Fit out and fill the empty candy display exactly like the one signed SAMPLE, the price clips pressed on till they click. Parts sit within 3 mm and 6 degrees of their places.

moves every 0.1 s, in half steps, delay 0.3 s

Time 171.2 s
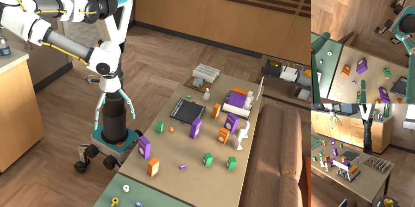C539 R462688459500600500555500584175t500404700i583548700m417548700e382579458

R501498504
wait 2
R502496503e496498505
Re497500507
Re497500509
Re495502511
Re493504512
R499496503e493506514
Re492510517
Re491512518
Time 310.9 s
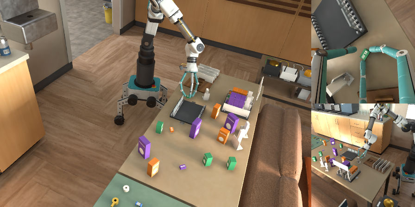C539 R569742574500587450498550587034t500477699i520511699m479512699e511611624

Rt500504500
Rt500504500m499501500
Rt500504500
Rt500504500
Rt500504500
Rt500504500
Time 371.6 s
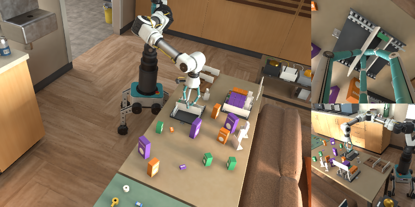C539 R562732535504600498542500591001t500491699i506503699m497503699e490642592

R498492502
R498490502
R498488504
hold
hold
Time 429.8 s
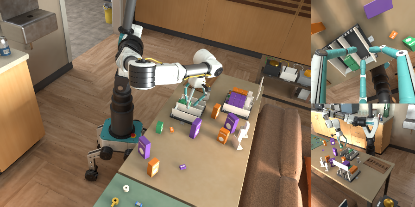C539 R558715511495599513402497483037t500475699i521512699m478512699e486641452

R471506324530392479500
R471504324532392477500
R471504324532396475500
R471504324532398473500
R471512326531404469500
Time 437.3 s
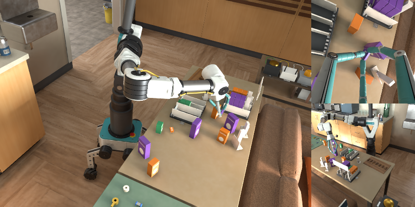C539 R595714508539589524575484436015t500498698i517509699m481510699e482641460

B468558453
B468559452
B468558453
B469555455
B472550459
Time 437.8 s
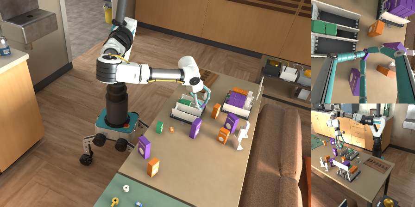C539 R569713519542589518565484426015t500498698i517509699m481510699e449640488

B477542465
B481533473
B487523481
Rt500499500 B493512490
hold
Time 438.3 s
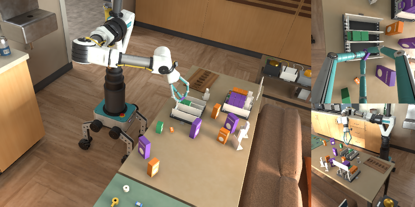C539 R545713532545589511553483417015t500498698i517509699m481510699e423641517

hold
Rt500505498i489495497m511495497
hold
hold
Rt500502499i487496496m512496496
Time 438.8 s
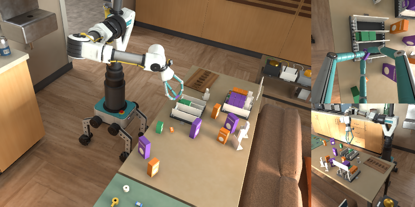C539 R541714533545589510551484415016t500498698i517509699m481510699e419642520

Ri487497496
Rm513496496
hold
Rm513497496
hold
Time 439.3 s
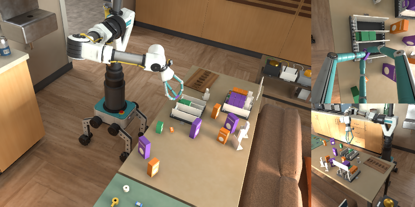C539 R541714534545589510551484416014t500500697i518508699m481508699e420641521

Ri486498496
hold
Rm513498497
R498502505494498496500
R498508505487494491500
R495520509470486483500t500501500m514497496
R493532512452478474500
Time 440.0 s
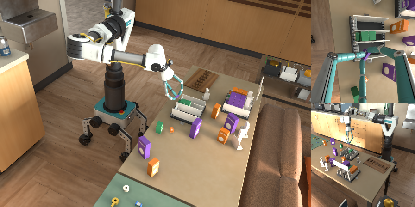C539 R541714534545589510551484416014t500500697i517508699m481509699e420641521

R492544515434472467500
R493548519421468464500
R495550518413468466500i486498496e479538499
R497550517411470471500e502520495
R498546514423478477500e525510492
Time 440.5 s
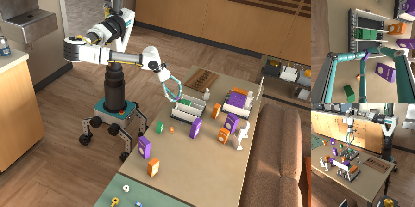C539 R541719534556582493556456430014t500500697i517508699m481509699e413647521

R501538511443484483500m514498496
R504524509466492489500t500501500
Rt500500501
hold
R501500502i486499496
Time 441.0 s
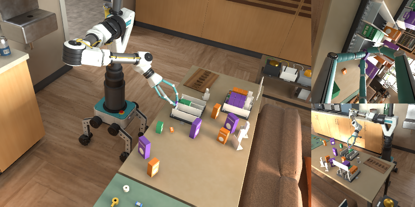C539 R541728535572561467554421471014t500500697i517508699m481509699e417649520

Rt500500499
hold
hold
R502496504503500507500
R504492503509500518500
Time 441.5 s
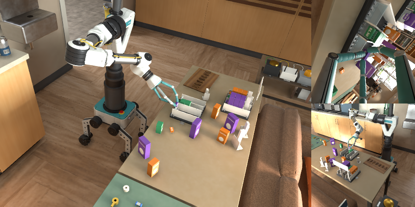C539 R542729535573559465553419475014t500500697i517509699m481510699e418648519

R505488502516500528500m514498496
R508486503519502535500
R506488504517502532500t500499501
R506494504
R502502504
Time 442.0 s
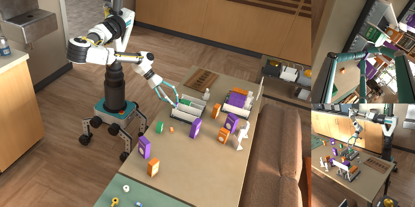C539 R542729535567567468560426471014t500499697i517508699m481510699e422641520

R499508503
R499510503
R499510503
R499510503
R499510503i487498496
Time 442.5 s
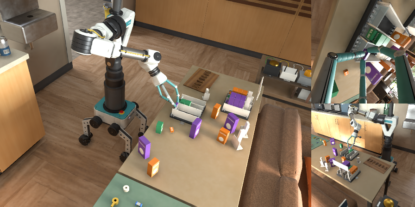C539 R542730535559576472568435466015t500498698i517508699m481510699e427636522

R499508503i494499499m506499499
Ri500501500m499500500
Rt500499500i501501500m499501500
Rt500498500i501501500m499501500
Rt500497500i502501500m499501500
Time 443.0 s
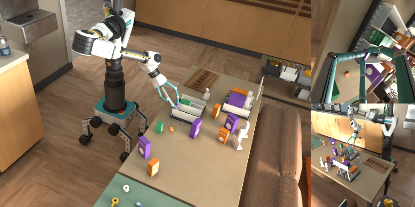C539 R542732535559576472568435466016t500498698i518509699m481510699e428636521

Rt500497500
hold
Rt500494501i499500500
R501490502501500502500t500489501m501500500
R503476501503500505500t500494501i500501500m501501500
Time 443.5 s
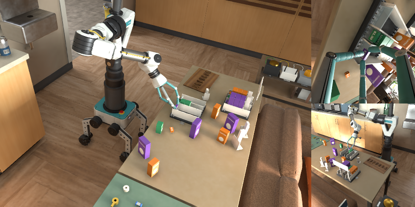C539 R542732535559576472568435466022t500495698i520510699m479511699e428636521

R504470500503498512500t500499500i495498500m505498500
R506474499505498515500t500503500i491495500m510495500
R506482499504498514500t500499500i495498500m506497500
R504490500504498509500t500505499i496498498m504498498
R501494502t500500501i498499500m502499500
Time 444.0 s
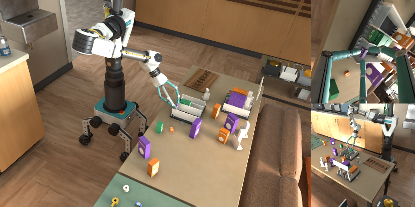C539 R542730535557578473570437465025t500487699i519510699m480511699e428634522

Rt500501500i498499500m502499500
Rt500503499i494496499m507496499
Rt500499500i499500501m501500501
Rt500501500i499499500m501499500
R501500502t500497501i502501501m498501501
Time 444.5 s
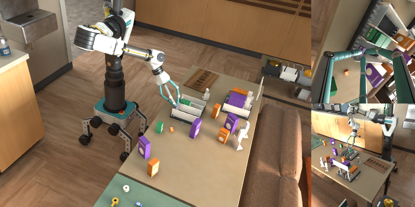C539 R542729535552582476574442465012t500489699i511506699m488507699e430631523

R503506501498500501500
R503514501
R501520502
R497522504
R495524504
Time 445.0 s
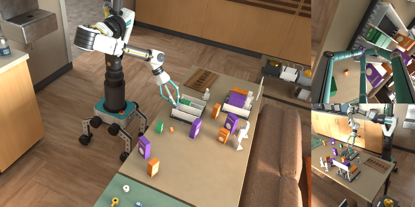C539 R543729534552582476574443465010t500489699i510505699m490506699e431631523

R495524503
Rm500495500
R498512501i502493500m500493500
R500502500m500491500
R500492500i502491501m500490500
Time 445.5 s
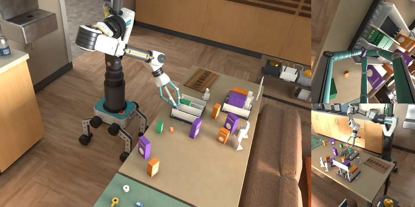C539 R543731535553581475573441466015t500488699i509511699m490511699e432631523

R500486500i502490501m500490500
R499482503m500491500
R499480503i502494500
R499482503i502497500
Ri500502500m500503500
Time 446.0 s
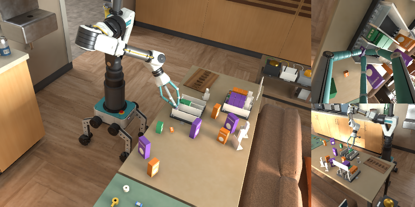C539 R543730534552581475574442466009t500488699i510504700m490504699e431630523

Ri499505500m500505500
Ri499505500m500505500
Ri499503500
hold
Ri500501500m499501500
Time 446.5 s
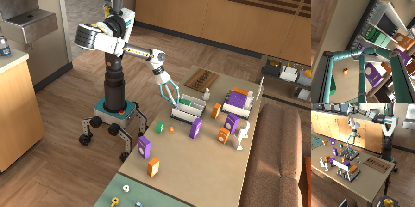C539 R543728534552582475574443465010t500488699i511504700m490504699e431630523

R499488498503504501500t500494500i505503500m494504500
R498476492508508503500t500489500i509505500m491506500
R496464464520522508500t500491500m492505500e481510498
R492460433534540515500i505503500e485514496
R491466402546560522500e502512495
R490476385550572527500e529508495
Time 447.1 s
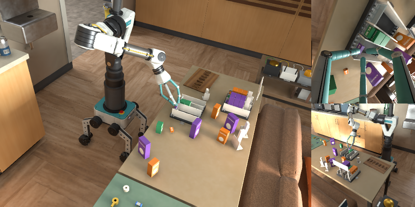C539 R543726533551583476574444462026t500480699i516509700m483510699e429629524

R490490381550582531500
R492506380548586535500
R493532393542588538500
R496560407536586538500
R499574432526570532500
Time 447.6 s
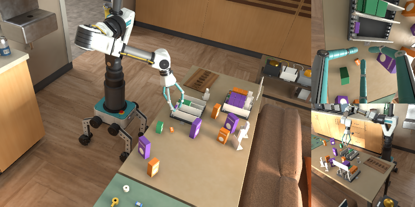C539 R539723514527595486556472422032t500478699i519511700m481511699e435630523

R499570461516548524500
R500550482506528513500
hold
R498508501
hold
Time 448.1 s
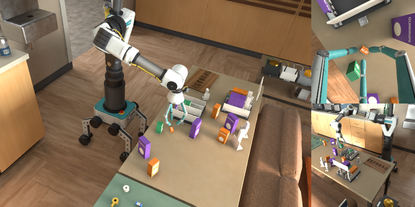C539 R537735500502600500515500401032t500478699i519511700m481511699e454633524

hold
hold
R499512503
R498524501
R498534501
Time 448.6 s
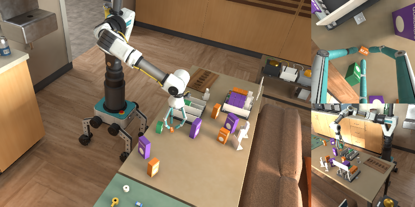C539 R537737499500600500511500401032t500478699i519511700m481511699e455634524

R498534501
R499524503
hold
hold
hold
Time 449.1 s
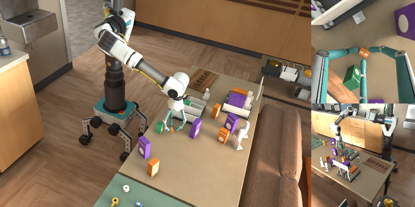C539 R537742499500600500511500401032t500478699i519511700m481511699e457636523

hold
Rt500505500i495497500m504497500
hold
Rt500505500m504497500
Rt500505500i496497500m504498500
Rt500502499i496498499m503498499
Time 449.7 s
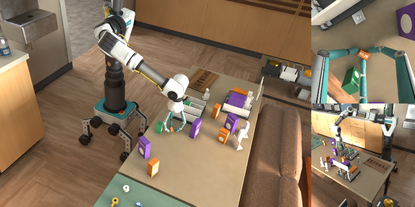C539 R537743499500600500511500401024t500482699i516509700m484509699e457636523

Rt500507498i490494497m509495497
Rt500511496i484491494m515492494
Rt500512495i483490493m517491493
R499488503500506500500t500511496m516492494
R499472503500514500500
